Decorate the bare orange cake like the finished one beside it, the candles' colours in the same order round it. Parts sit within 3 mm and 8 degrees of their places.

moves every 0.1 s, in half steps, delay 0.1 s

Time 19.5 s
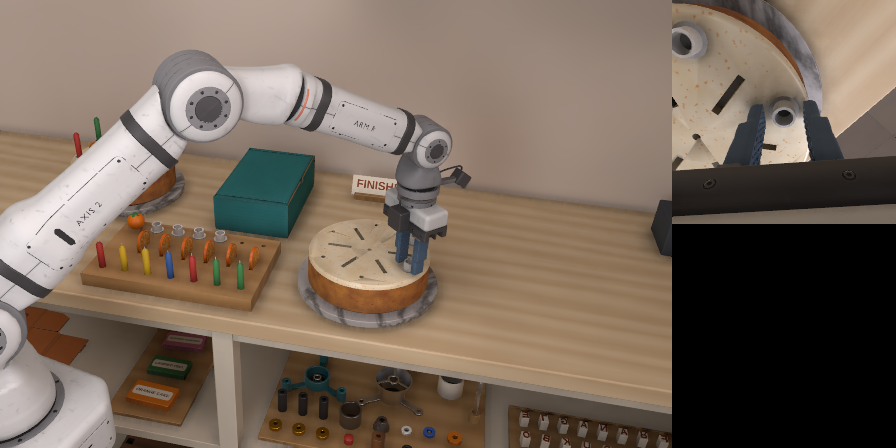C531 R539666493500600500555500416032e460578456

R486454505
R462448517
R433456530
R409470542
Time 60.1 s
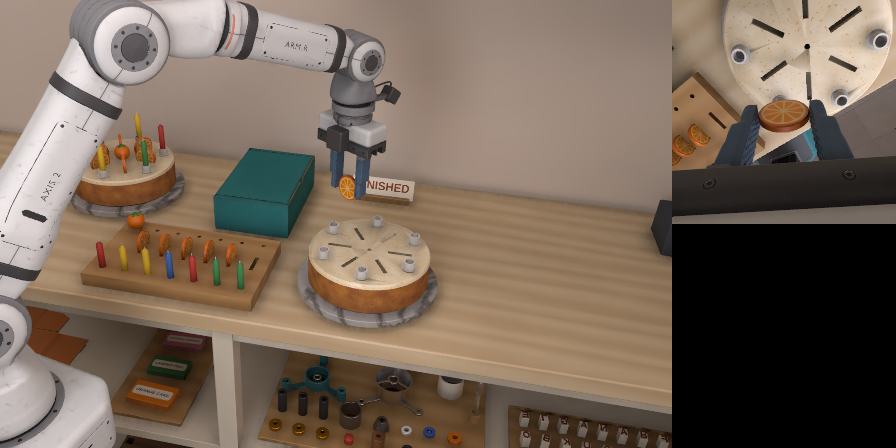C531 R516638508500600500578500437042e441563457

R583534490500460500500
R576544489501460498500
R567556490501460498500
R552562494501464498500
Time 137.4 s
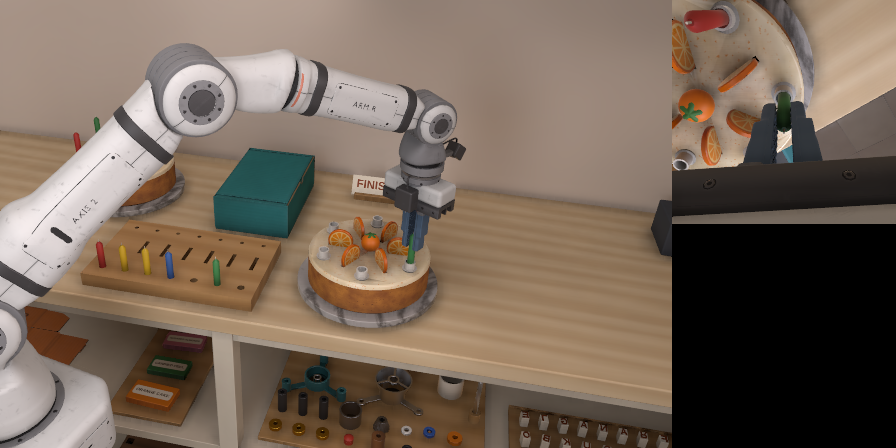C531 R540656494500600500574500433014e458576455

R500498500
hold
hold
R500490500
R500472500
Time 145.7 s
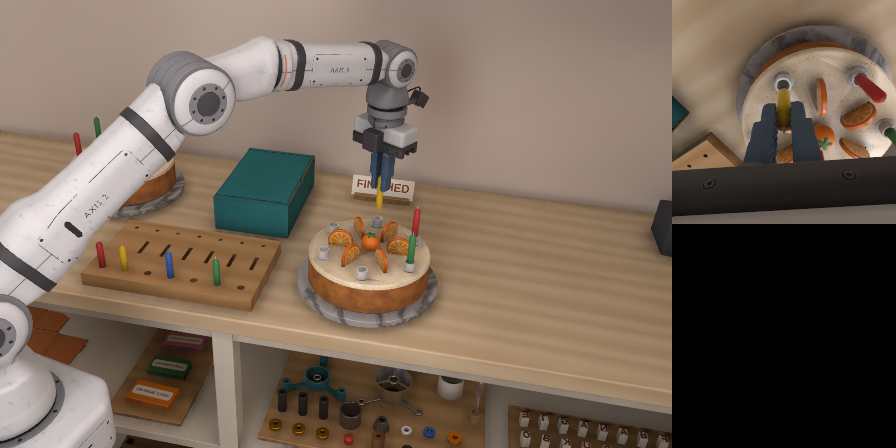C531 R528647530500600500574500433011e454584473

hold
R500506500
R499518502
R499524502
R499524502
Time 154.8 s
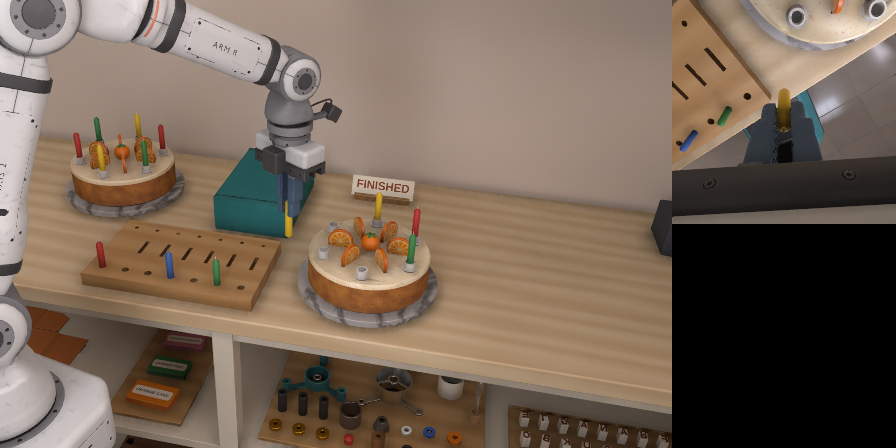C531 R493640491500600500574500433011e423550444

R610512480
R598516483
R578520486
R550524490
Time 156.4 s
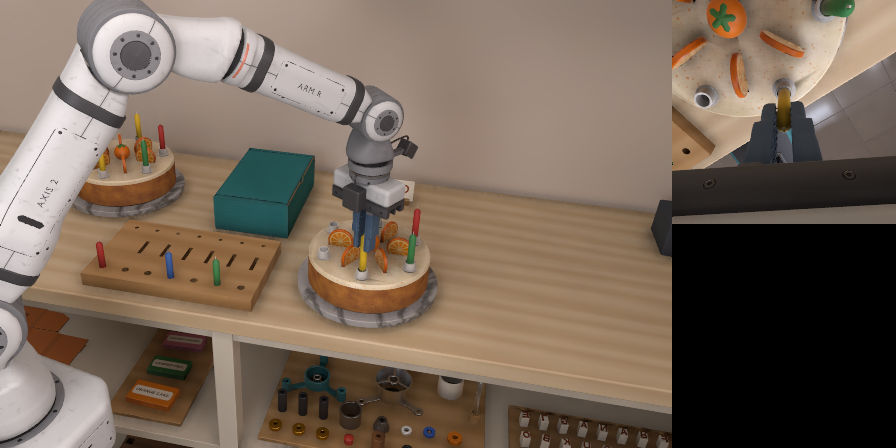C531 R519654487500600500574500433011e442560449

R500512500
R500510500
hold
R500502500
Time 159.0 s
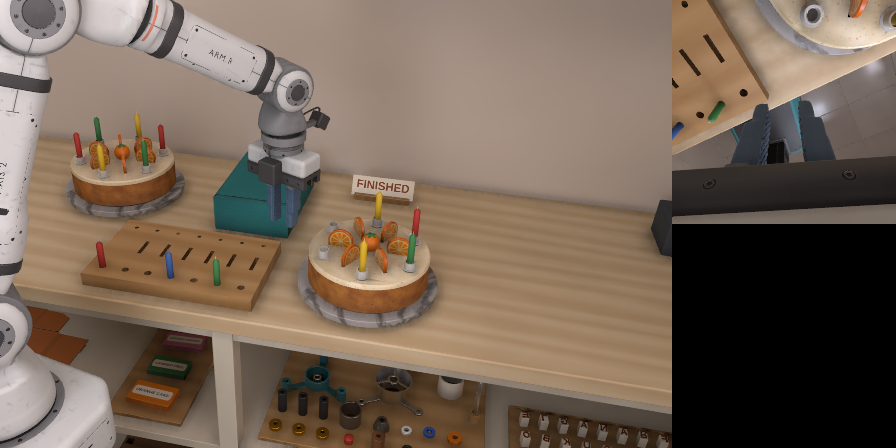C531 R480646493500600500584500445024e414547441

R399538514500488500500
R402544514499488502500
R416548512500490503500
R437552510502492501500
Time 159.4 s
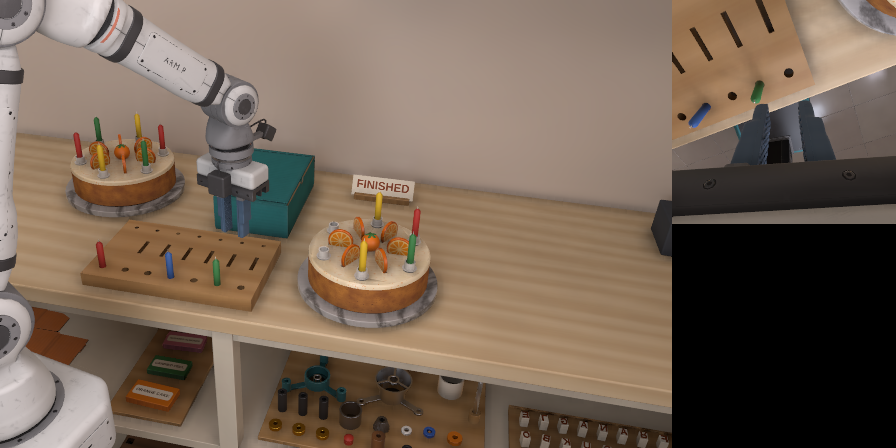C531 R461655496500600500588499452024e407545440

R462548507502494501500
R483536502
R496520499
hold
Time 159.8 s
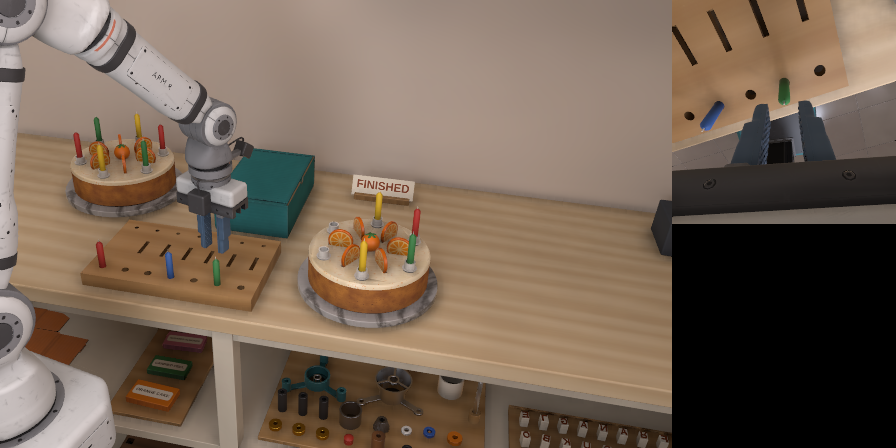C531 R456663497500600500589500455024e408546443

R500502500
hold
hold
R500516500
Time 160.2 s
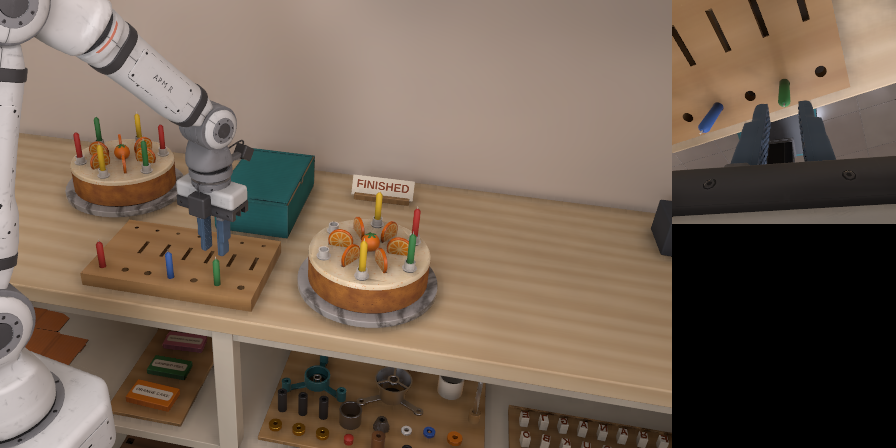C531 R456663497500600500589500455024e408546443

R501532498
R501546498
R500546500
R498536499
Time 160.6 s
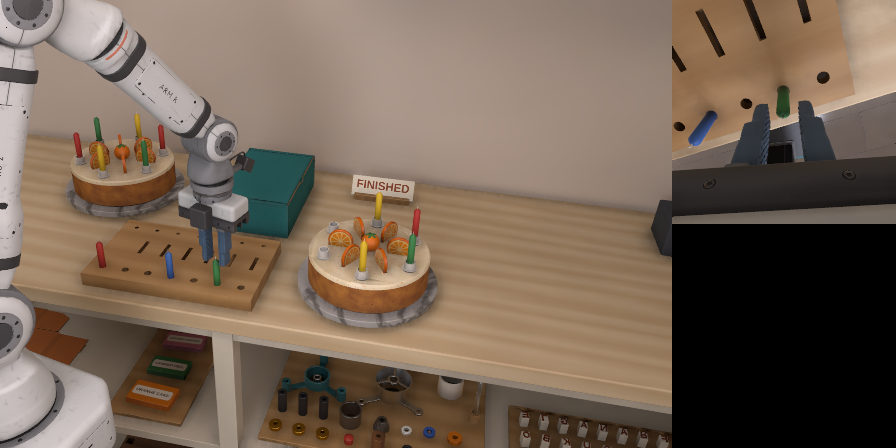C531 R456671497500600500589500455024e412547447

R500520500
R500508500
R500502500
hold
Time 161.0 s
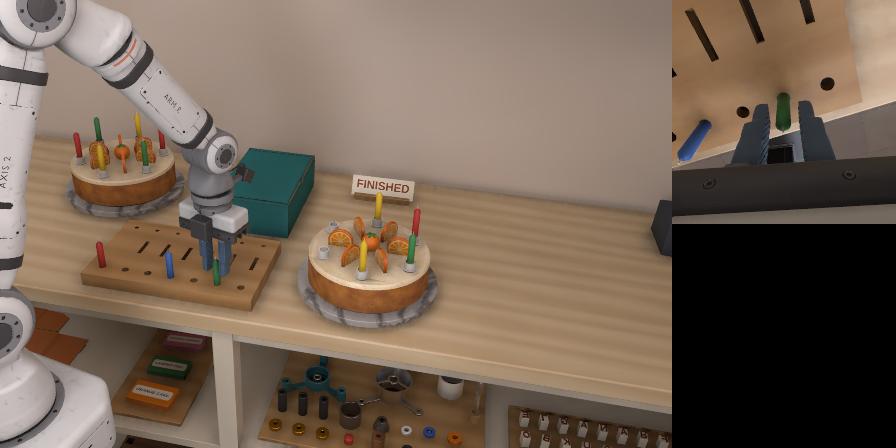C531 R456674497500600500589500455024e413548448

R500498500500500500476
hold
R500500500
hold
hold
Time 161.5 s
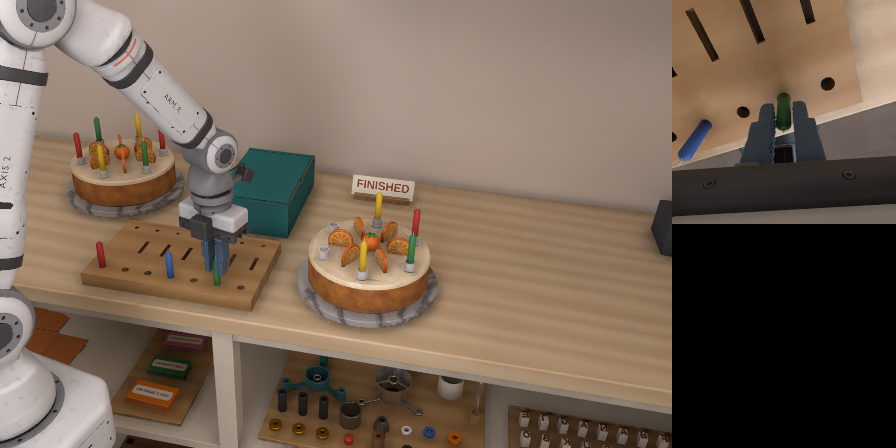C531 R456674497500600500589500455011e413548448

hold
R500498500
R500482500
R502462501
R506436502
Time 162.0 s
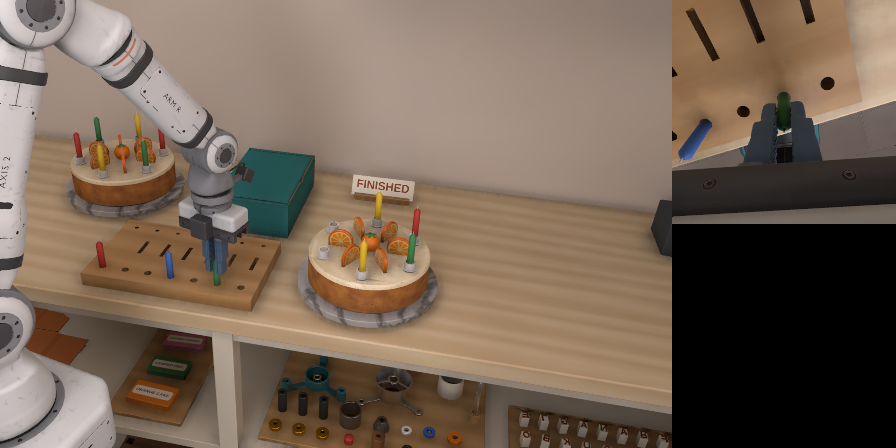C531 R456672497500600500589500455011e412547446

R515418506
R536416519
R560426533
R580442543
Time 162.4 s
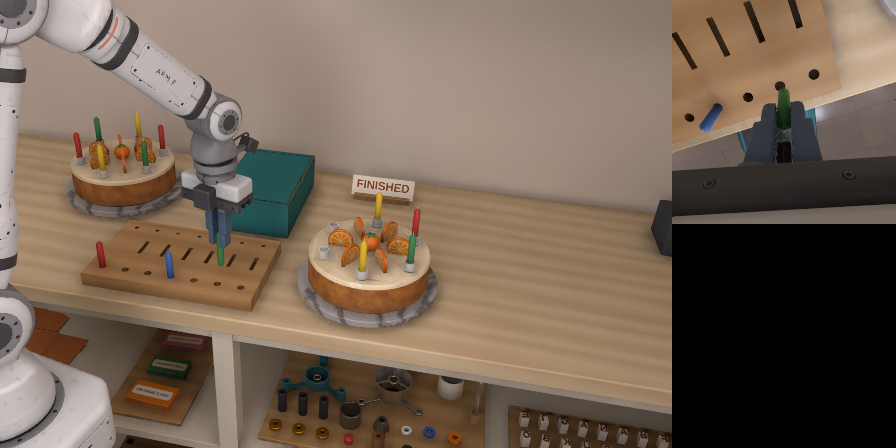C531 R460656499500600501589500455011e409546443

R589454544
R591464546
R594470548
R597476550
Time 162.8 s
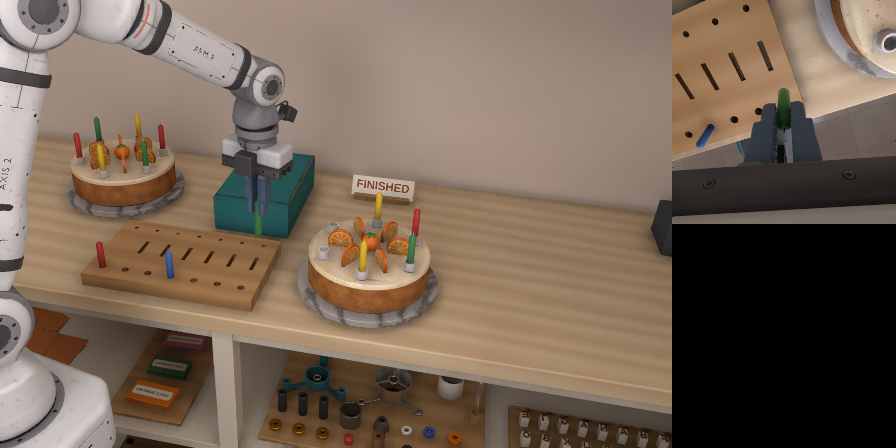C531 R478647508499600500589501455011e420551451

R597482550
R596488549
R590496547
R574506538
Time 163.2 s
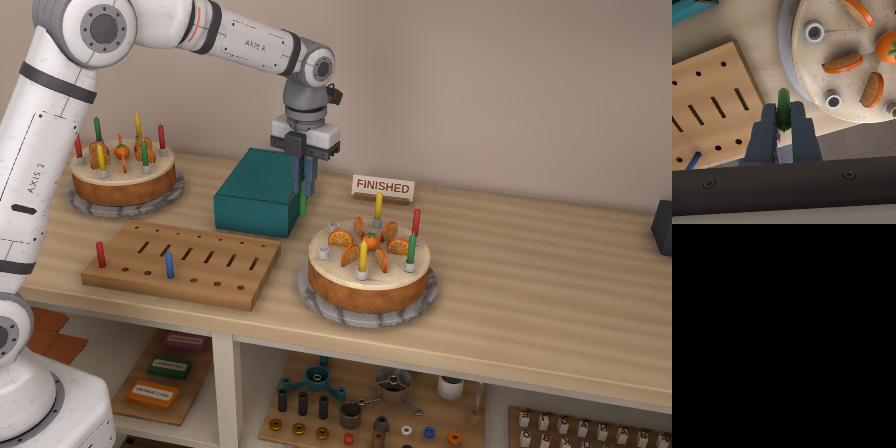C531 R498643518499600500589500455011e433560460

R552516527
R528520513
R511520506
R500514500
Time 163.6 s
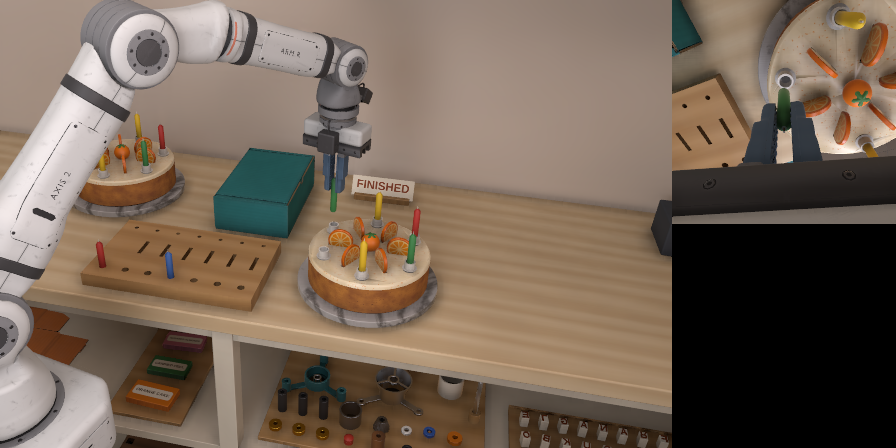C531 R507646523500600500589500455011e439565464

R498506499
hold
hold
R500510500
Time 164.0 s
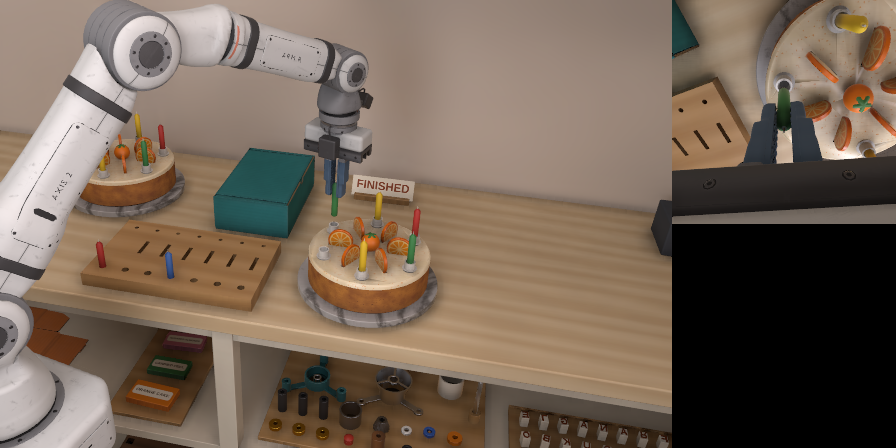C531 R507648523500600500589500455011e439565465

R500520500
R500524500
R500520500
R500518500
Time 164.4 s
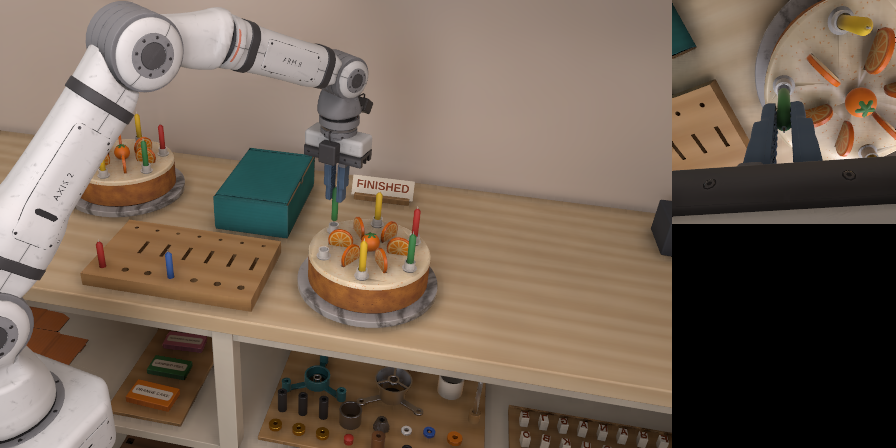C531 R507651523500600500589500455011e440566465

R500516500
R500514500
R500512500
R500508500
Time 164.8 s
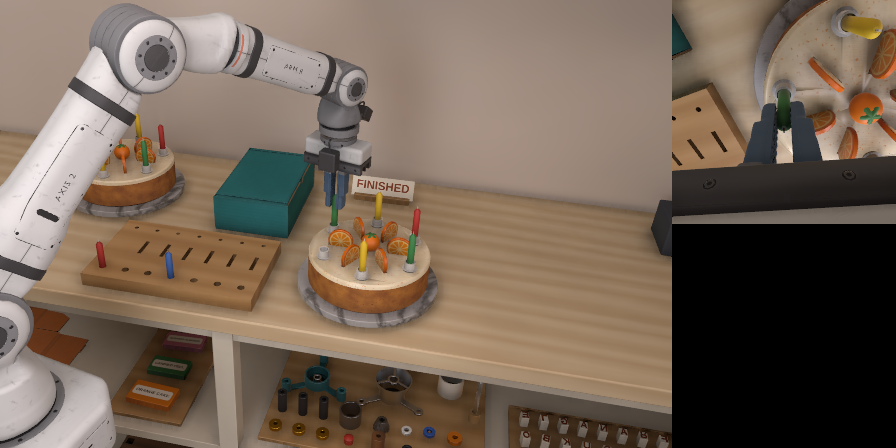C531 R507654523500600500589500455011e440567466

R500506500
hold
hold
hold
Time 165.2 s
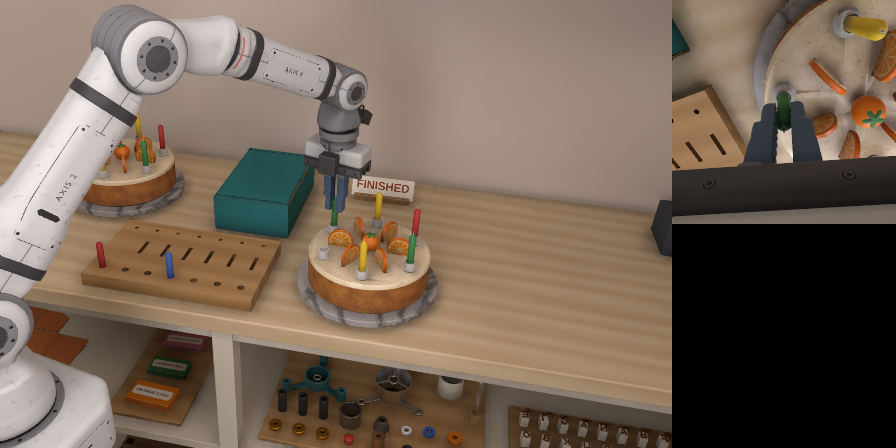C531 R507656523500600500589500455011e441567466

R501500498500500500513
hold
hold
hold
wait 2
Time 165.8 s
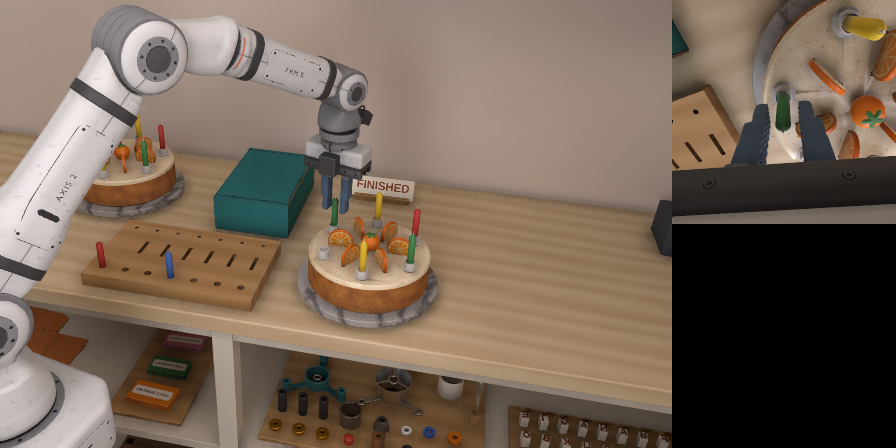C531 R507656523500600500589500455024e441567466

R498488499
R500470500
R500450500
R499438502
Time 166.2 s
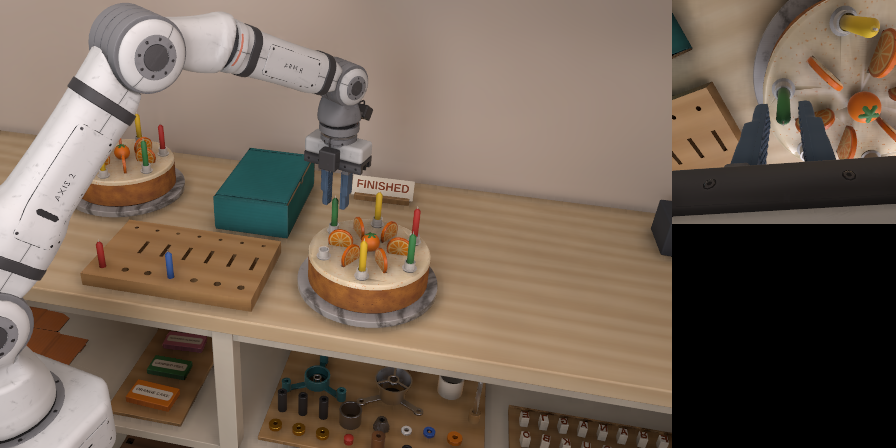C531 R507650523500600500589500455024e440566465

R481442498
R452456494
R420476487
R399490484
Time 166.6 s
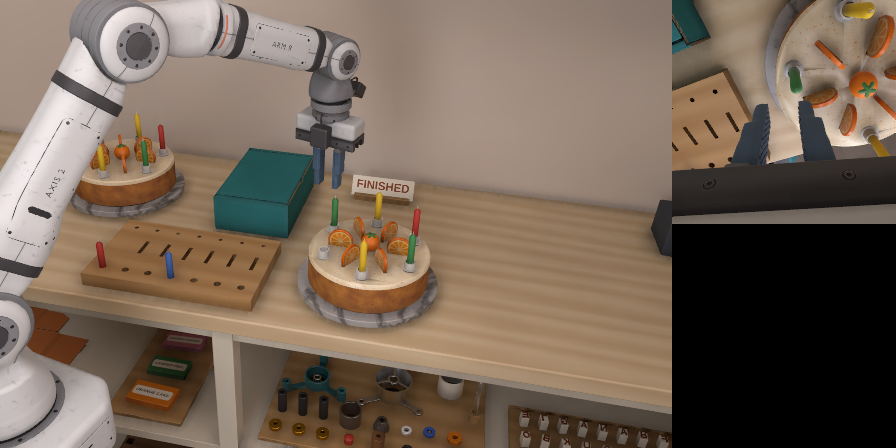C531 R499641522500600500589500455024e432560461

R388502483
R385508484
R385510484
R386512482
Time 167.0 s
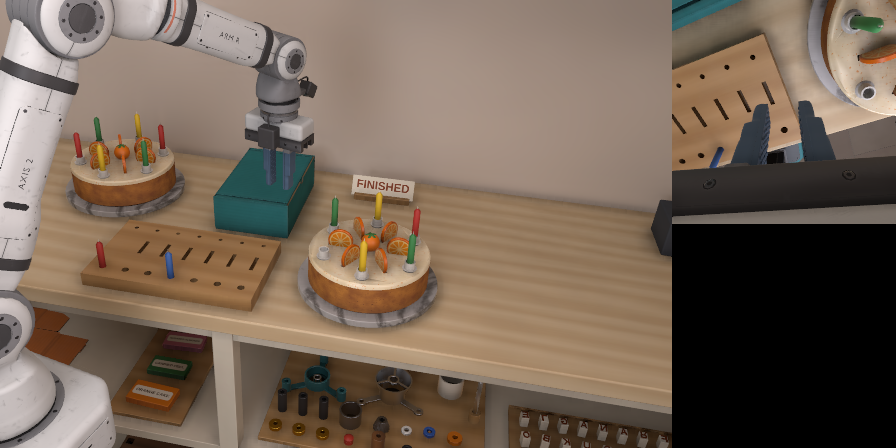C531 R476643519500600500589500455024e418551454

R386514482
R386516485
R386518485
R388520483
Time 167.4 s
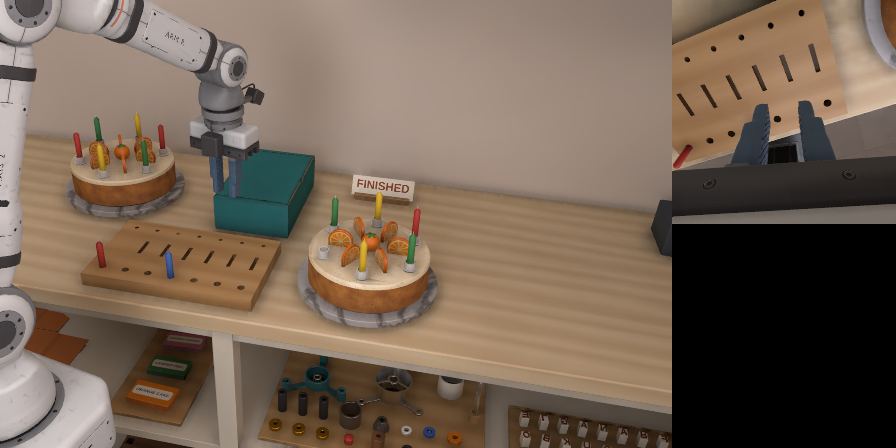C531 R453646516500600500589500455024e407546446

R388522483
R388522483
R388524483
R389526484
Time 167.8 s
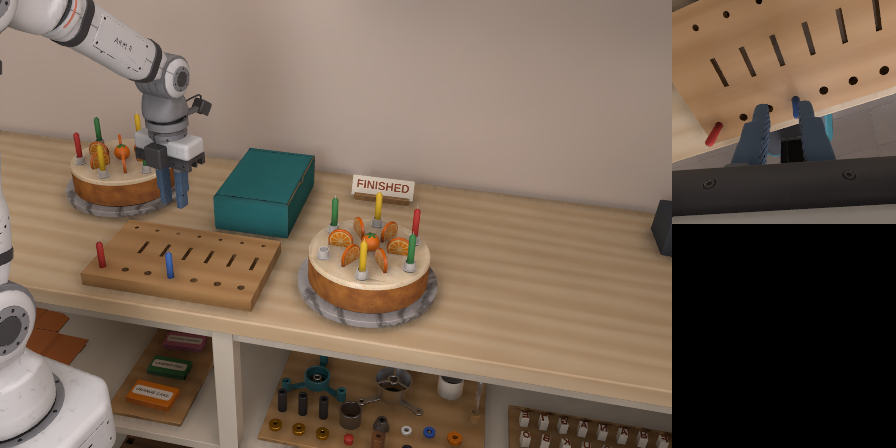C531 R430651512500600500589500455024e398544440

R391528486500500500500
R391530486
R402532484
R421532488
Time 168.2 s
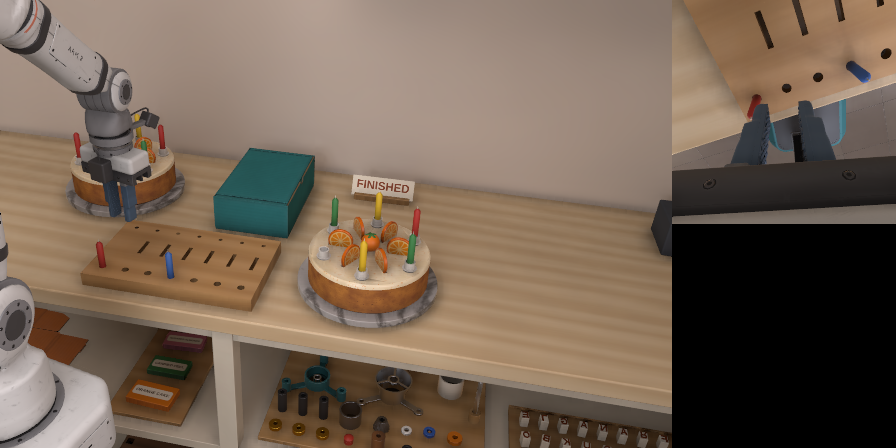C531 R409657509501600500589499455024e393543436

R449532494
R476528499
R494522498
R500510500
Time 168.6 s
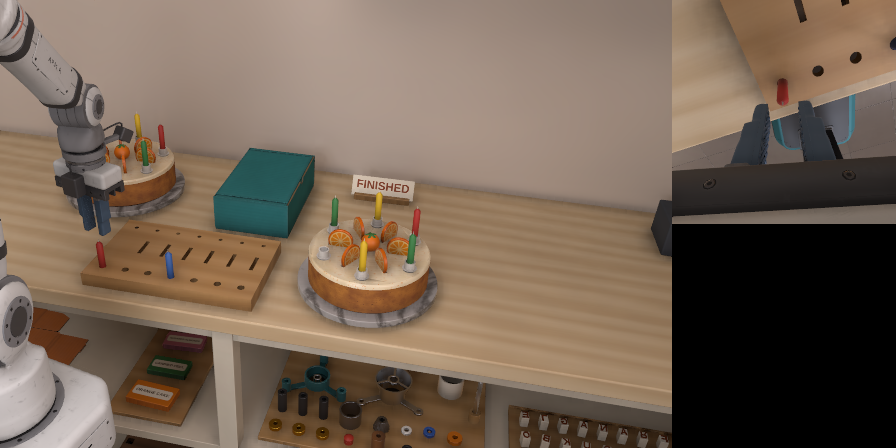C531 R402663508500600500589500455024e393543439

hold
hold
hold
R500516500
R498532499
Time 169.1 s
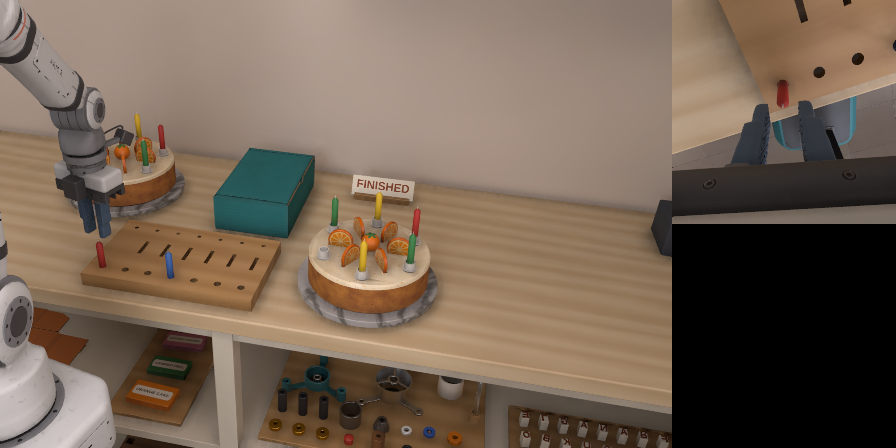C531 R402664508500600500589500455024e393544440

R498546499
R498546499
R500536500
R500520500
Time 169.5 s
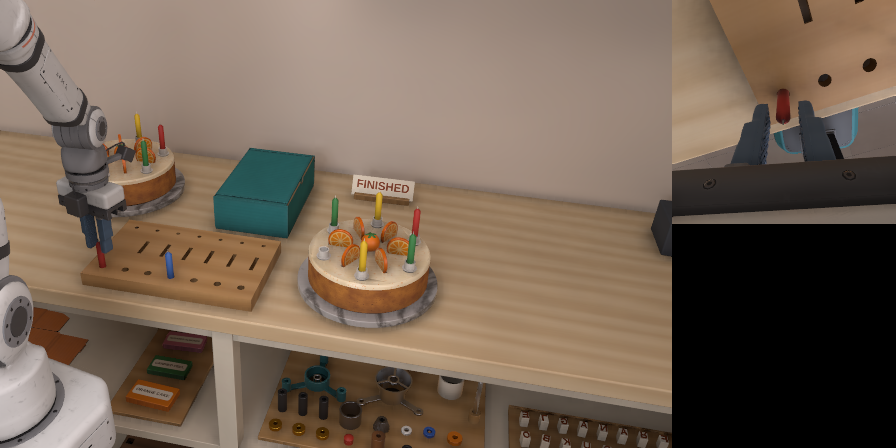C531 R402673508500600500589500455024e394545447

R500508500
hold
hold
R500498500500500500476
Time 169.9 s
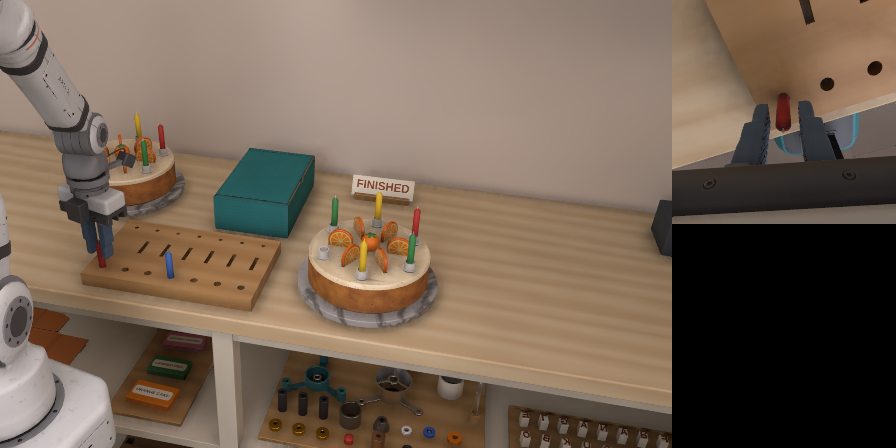C531 R402674508500600500589500455024e394545448

hold
hold
hold
R500498500
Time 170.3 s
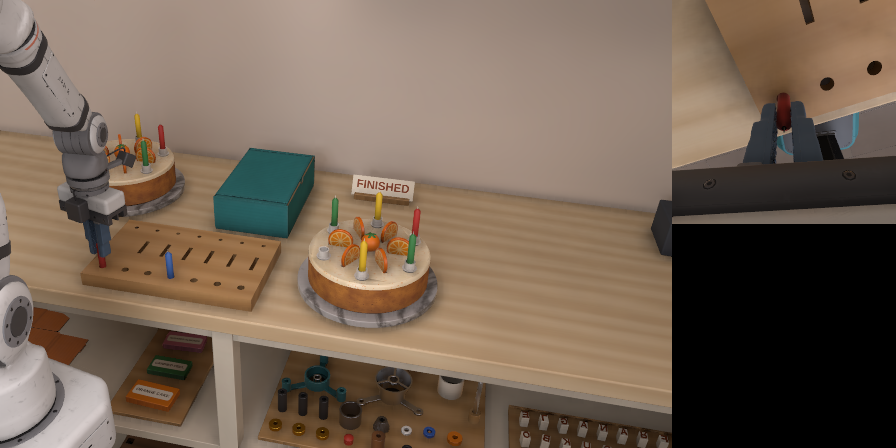C531 R402674508500600500589500455011e394545447

R500480500
R502458501
R508428499
R521410498
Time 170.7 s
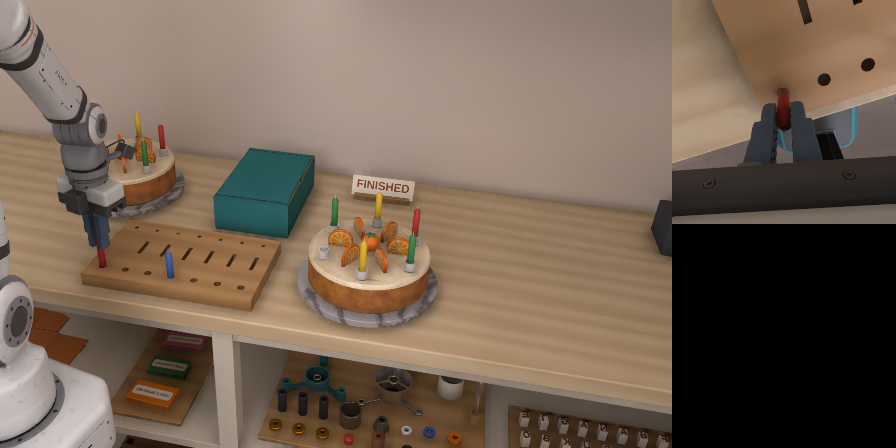C531 R402666508500600500589500455011e393544441

R552410497
R581426496
R602446494
R609458494
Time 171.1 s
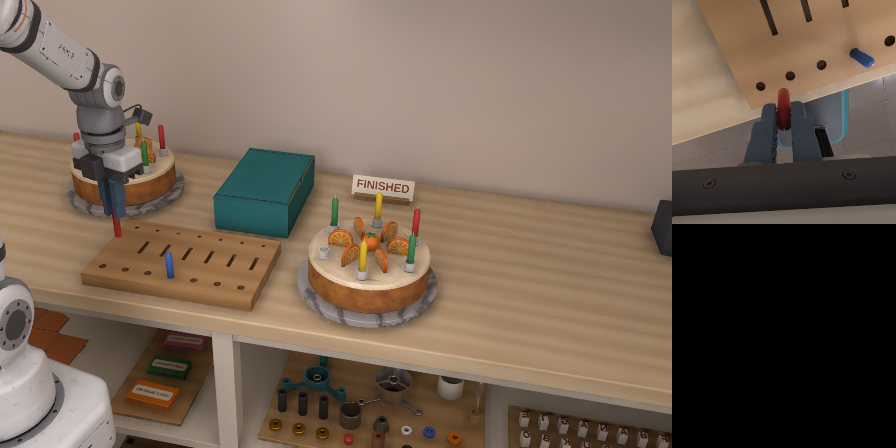C531 R416650507500600501589501455011e393543432

R613468492
R616474492
R618480493
R619484492
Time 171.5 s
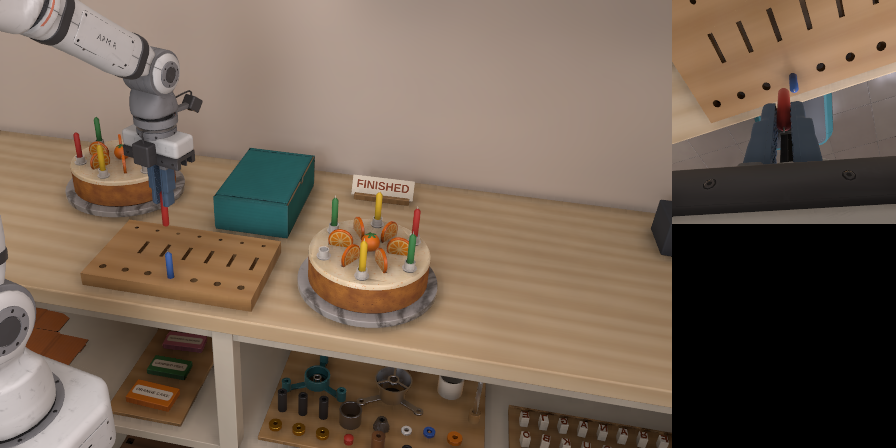C531 R439644506500600500589501455011e398543434

R620488493
R620492493
R620496493
R620498493
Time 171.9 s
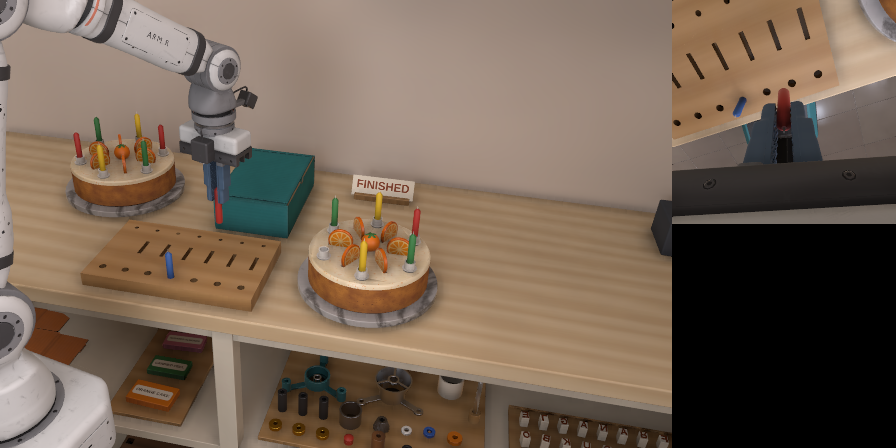C531 R463642504500600500589500455011e407545441

R620500493
R618502493
R618506493
R613508492
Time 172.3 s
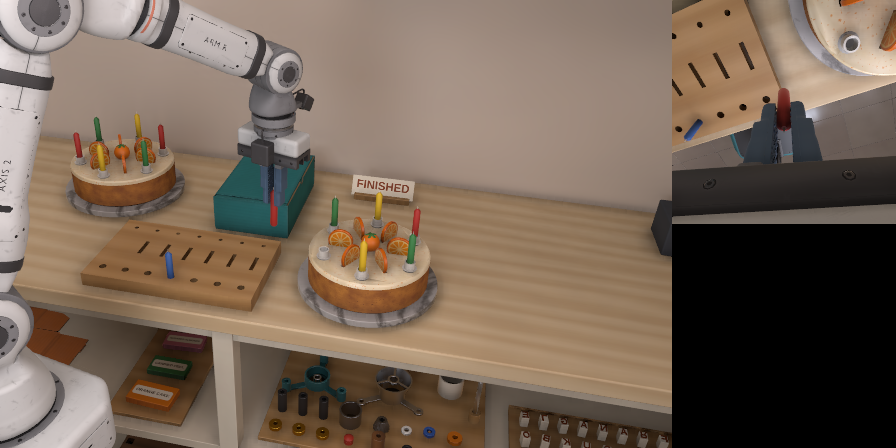C531 R486642502500600500589500455011e420550447

R598514493
R575520494
R542524497
R516524499
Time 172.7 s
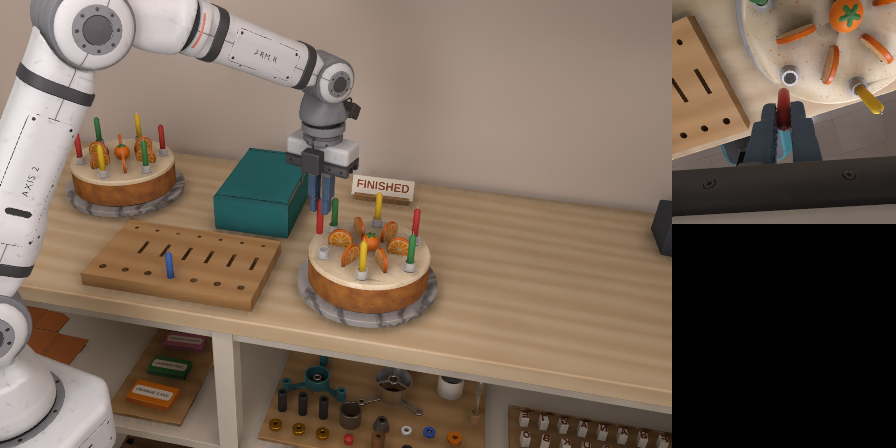C531 R502645501500600500589500455011e431555451

R500516500
hold
hold
hold
R502512501
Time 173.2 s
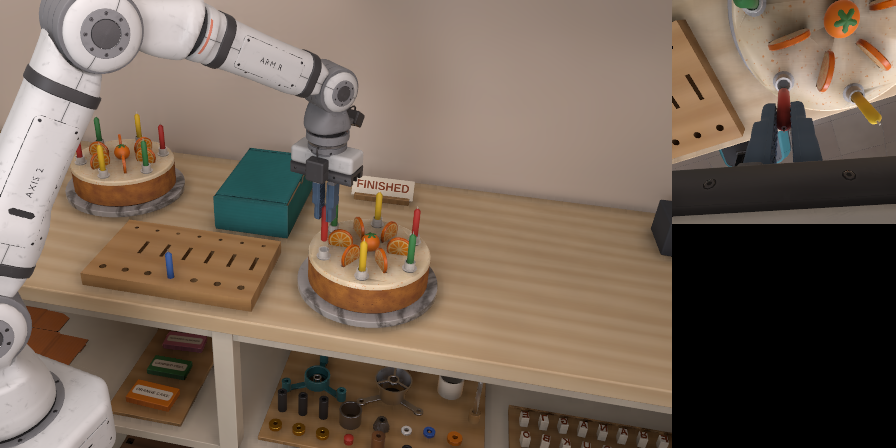C531 R502648501501600500589499455011e431555451

R503522502
R503526502
R502518501
R498516499
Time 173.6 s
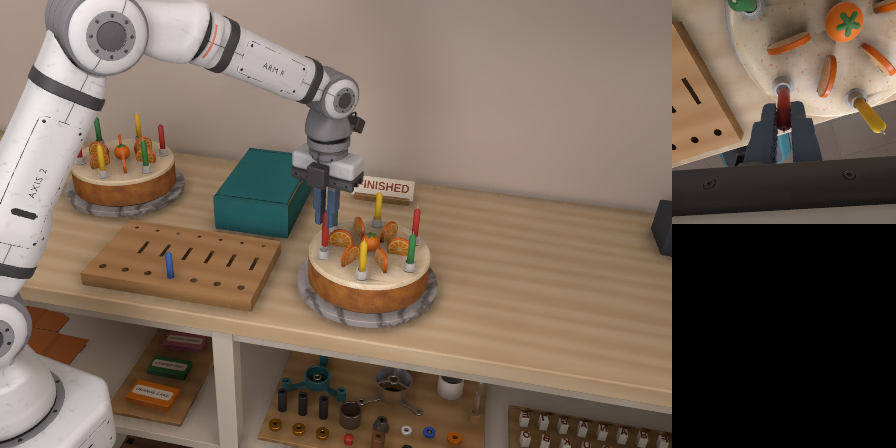C531 R503651502500600500589500455011e433557453

R498516499
R500516500
R500512500
R500510500
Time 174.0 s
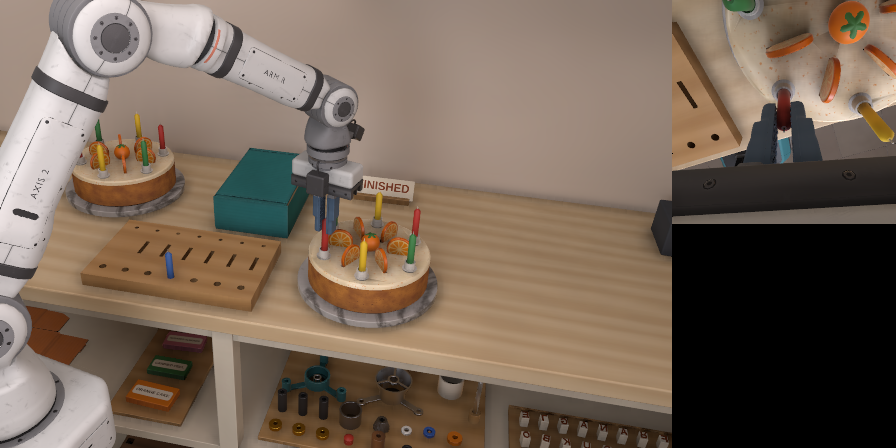C531 R503655502501600500589500455011e434557453

R500506500
hold
hold
hold
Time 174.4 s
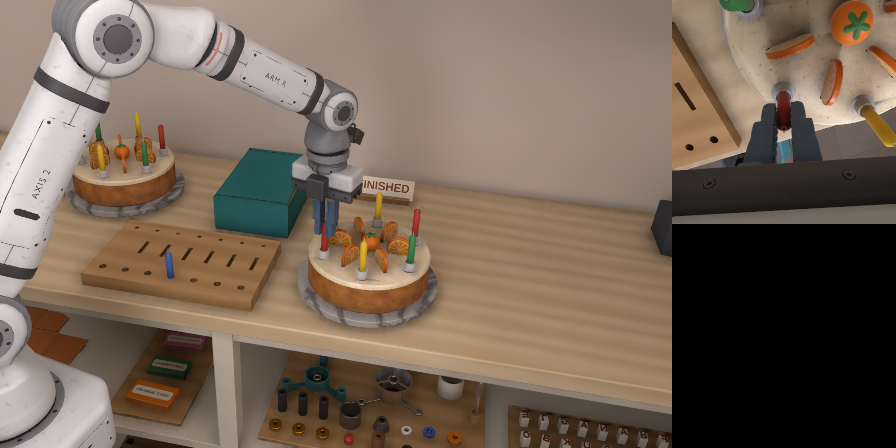C531 R503656502500600500589500455011e434557453

R500500500500500500513
hold
hold
hold
R500496500
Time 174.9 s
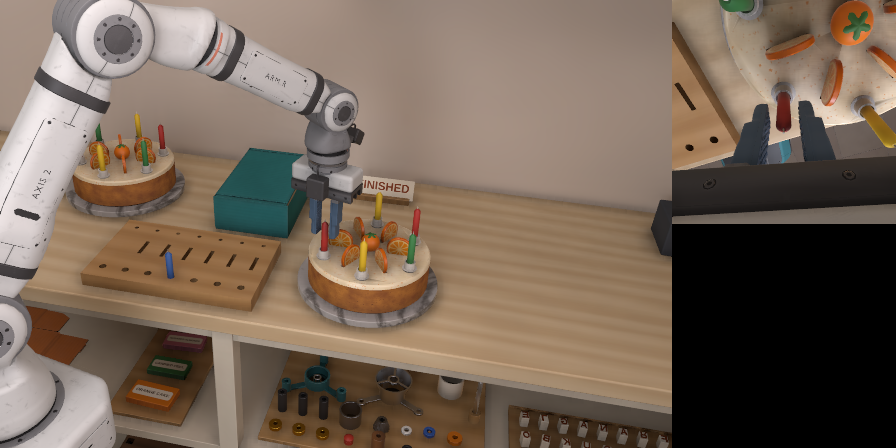C531 R503656502500600500589500455024e434557453

R500482500
R500460500
R500430500
R499406502500504500500
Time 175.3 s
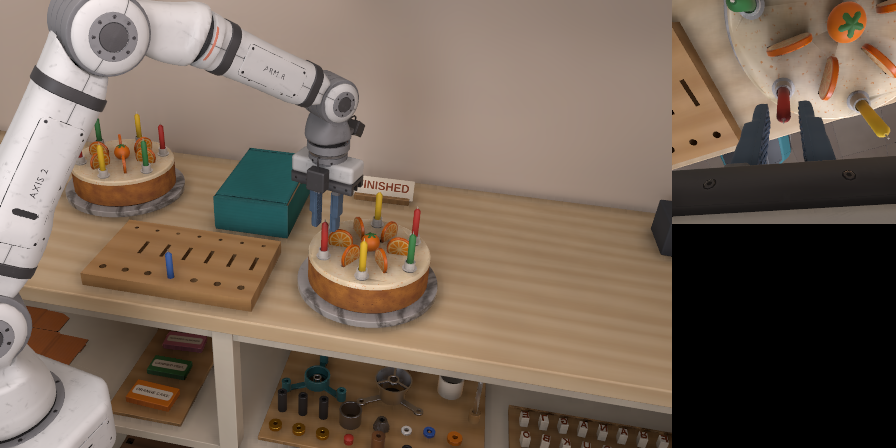C531 R503648502500600500589500455024e432556452

R493392502500510500500
R486392505500516500540
R484404508500516500540
R484422508500514500540
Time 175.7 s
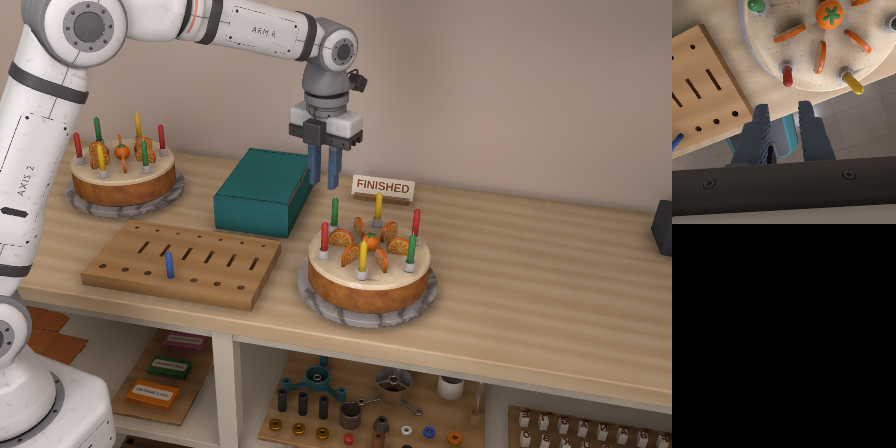C531 R501627502501600500585499447032e426552449

R488448506500510500540
R490472503500508500540
R494490501500504503540
R497498500500502503540
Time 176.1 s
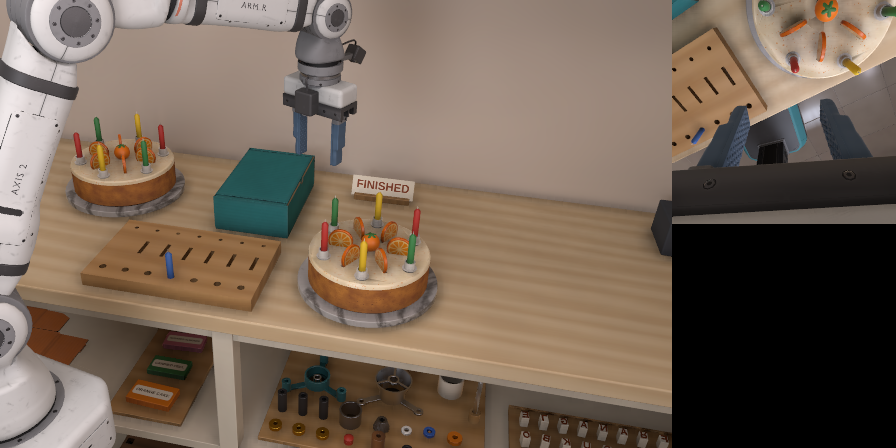C531 R498620503500600500581500442068e424551448

R500500500500500500540
R502500501500500500533
hold
R500500500500500500500
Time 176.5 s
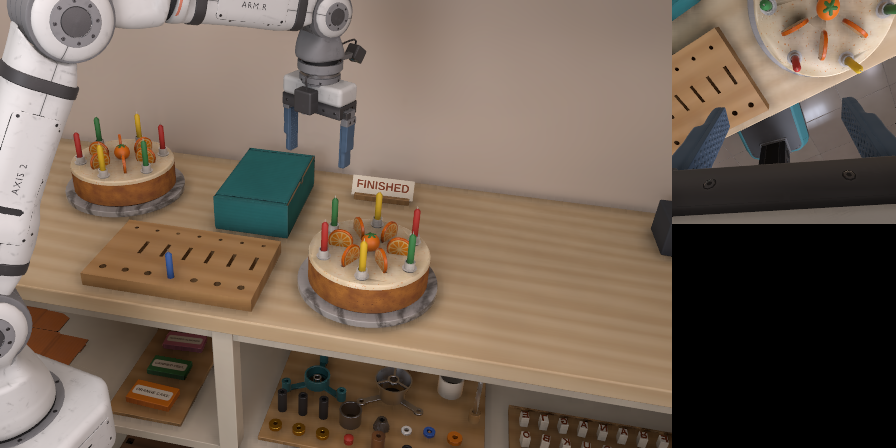C531 R498620503500600500581500442104e425552448

hold
hold
hold
hold
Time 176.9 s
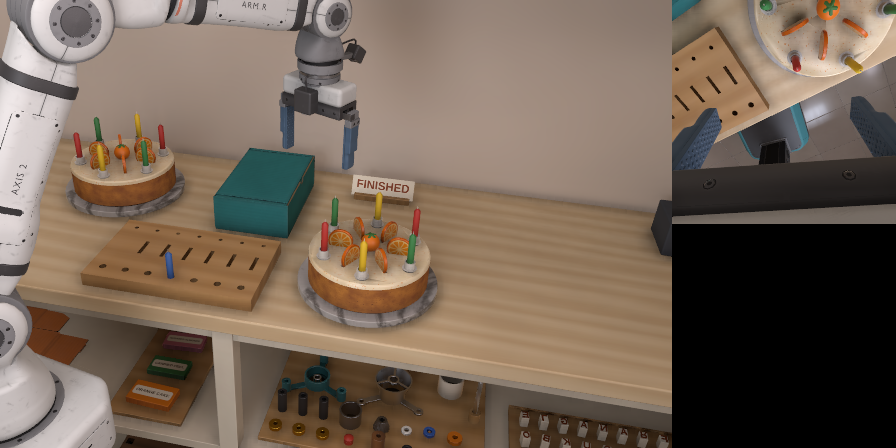C531 R498620503500600500581500442110e425552448

hold
hold
hold
hold
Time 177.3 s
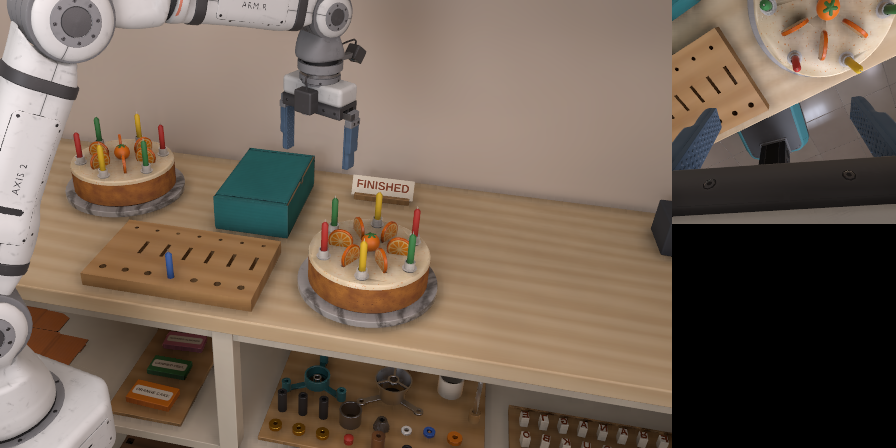C531 R498620503500600500581500442110e425552448

hold
hold
